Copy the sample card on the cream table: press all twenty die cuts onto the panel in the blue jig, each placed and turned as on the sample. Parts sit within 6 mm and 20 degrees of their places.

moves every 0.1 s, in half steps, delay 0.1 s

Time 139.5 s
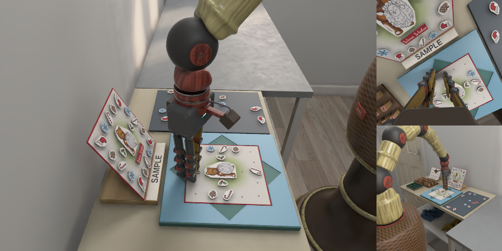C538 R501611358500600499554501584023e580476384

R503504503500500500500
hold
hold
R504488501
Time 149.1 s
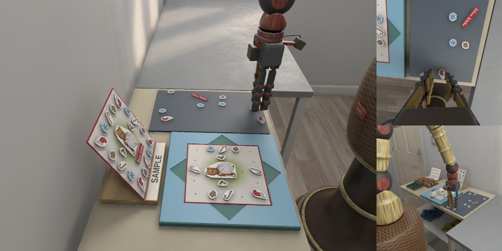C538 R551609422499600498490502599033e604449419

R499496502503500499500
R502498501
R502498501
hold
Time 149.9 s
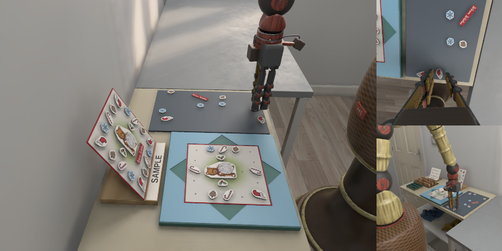C538 R552611423500600499490501600033e603450419

R499514502499500502482
R501506503
R504502501
R504498501
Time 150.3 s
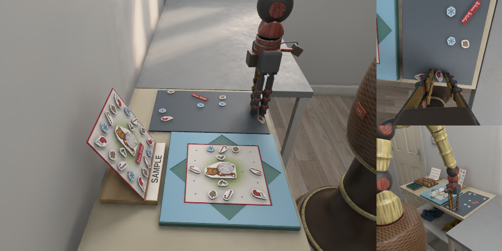C538 R551614423500600499490501600033e601453420

hold
hold
hold
hold
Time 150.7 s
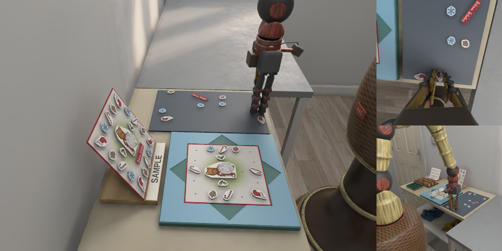C538 R552614423500600499490501600020e601453420

R502498501500500500494
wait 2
R502480501
R501464498500498500500
R493460474500488500500
R484468442500476500500
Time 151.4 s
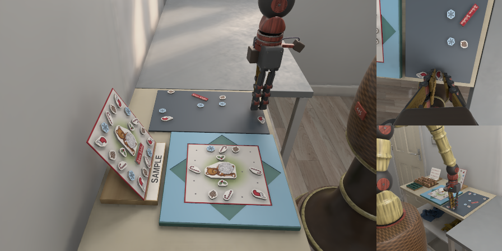C538 R552610422500600499489501599020e603450419

R475476412500464500500
R471480396500456500500
R472488387498454499500
R470494387497454501500
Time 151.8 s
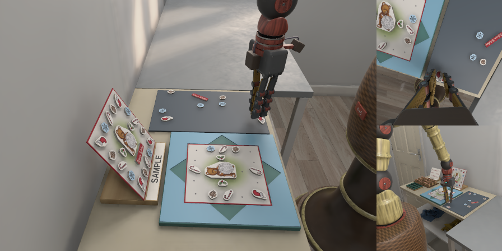C538 R546606404500600500463500593020e603449410

R469504389497454501500
R471512394497456501500
R480514416497468501500
R486510445497482501500
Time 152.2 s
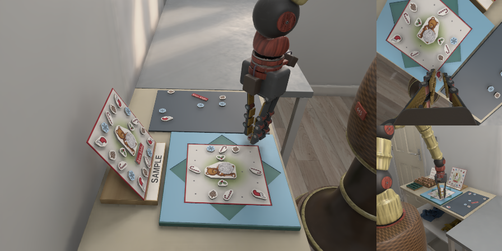C538 R540608381501600500436500577020e600453397

R494504476
hold
R503496503497500501500
hold
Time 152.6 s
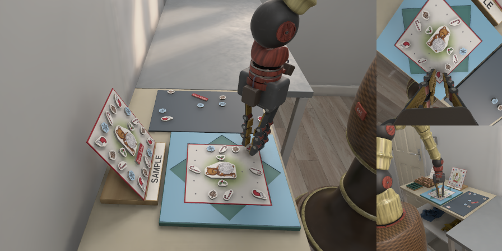C538 R538609376500600499433501574020e598455393

hold
R502506501
R502512501500502500500
R502514501
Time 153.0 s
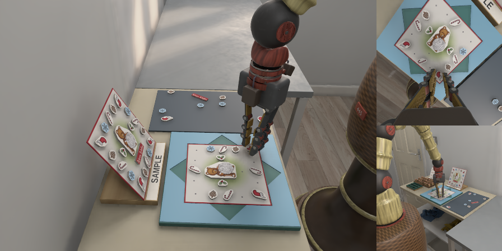C538 R538610376500600499433501574020e598455393

R502508501500500500510
R502504501500500500508
hold
R502498501
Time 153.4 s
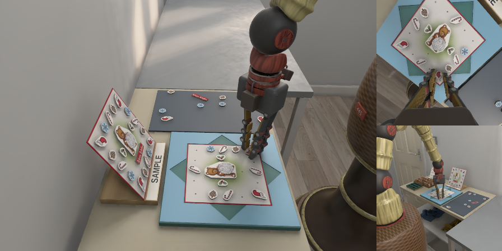C538 R538612376500600499433501575020e597457393

hold
hold
hold
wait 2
R503488503
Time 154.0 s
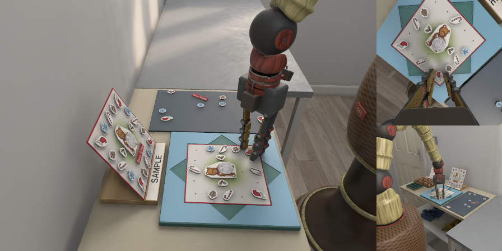C538 R538612376500600499433501575028e596457393

R504480500
R513482488
R522494478
R520506482
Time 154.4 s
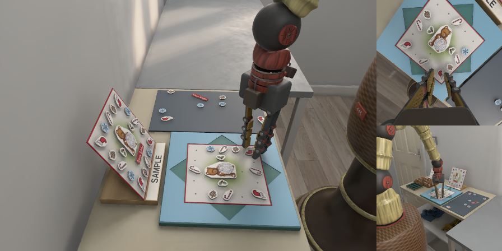C538 R540610374500600499433501574028e598456393

R509512493
R502510501
hold
hold
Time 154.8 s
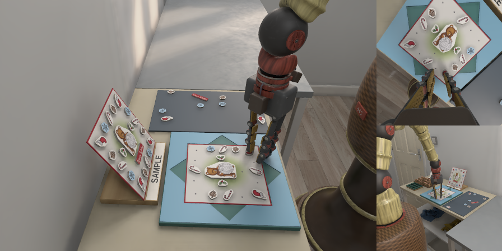C538 R541611373500600499433500575027e598456391

hold
R502490501
R500474504498498499504
R494468530497490501500
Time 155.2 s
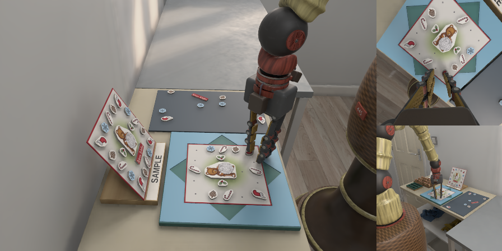C538 R541611373500600500433501574028e598456391

R489472560497480501500
R483480590500472500500
R475482604500466500500
R474488613500464500500
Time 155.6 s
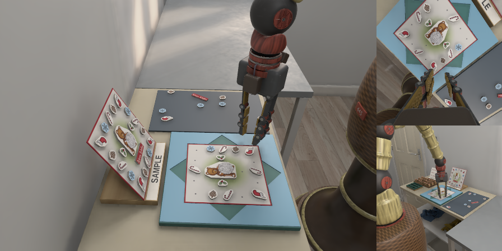C538 R538606386500600499423501563032e600453398

R474494613500464500500
R476500613502464501500
R476506613502464501500
R474512613502462501500
